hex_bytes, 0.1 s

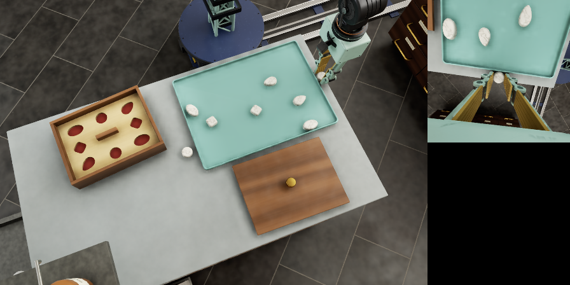R 354 1046 611, 0 100 0, -35 0 94, 33. Camera 1083, -2 94 33, 100 2 0

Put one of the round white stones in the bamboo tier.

82780B77880280081CD64
